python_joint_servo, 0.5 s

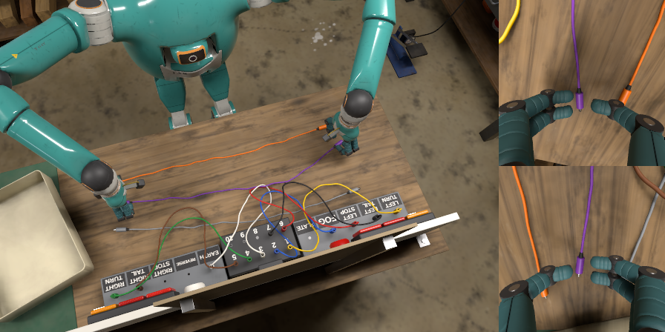R joints 131 76 -123 103 -70 62 -139, 501 -300 27, -1 0 -100, 100 0 -1, 22, tips 0 -20 130, 12 19 131, -12 19 131. L joints 128 83 -122 99 -71 64 -134, 505 359 29, 0 0 -100, -97 -25 0, 22, tips 0 20 129, 12 -19 131, -12 -19 131. Torso joints 418. Base. Camera 884 -59 1110, -33 12 -94, 30 95 1
right.servo_j([2.288, 1.330, -2.150, 1.790, -1.230, 1.082, -2.430])
right.gripper.move(0.022)
right.move_thumb(0.000, -0.020, 0.130)
right.move_index(0.012, 0.019, 0.131)
right.move_middle(-0.012, 0.019, 0.131)
left.servo_j([2.239, 1.442, -2.121, 1.720, -1.238, 1.123, -2.333])
left.gripper.move(0.022)
left.move_thumb(0.000, 0.020, 0.129)
left.move_index(0.012, -0.019, 0.131)
left.move_middle(-0.012, -0.019, 0.131)
torso.move(0.418)
base.move(0.000, 0.000, 0.000)

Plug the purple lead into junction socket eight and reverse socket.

right.servo_j([2.271, 1.320, -2.157, 1.783, -1.234, 1.060, -2.352])
left.servo_j([2.227, 1.433, -2.122, 1.708, -1.237, 1.111, -2.296])
left.gripper.move(0.019)
left.move_thumb(0.000, 0.017, 0.129)
left.move_index(0.012, -0.017, 0.131)
left.move_middle(-0.012, -0.016, 0.131)
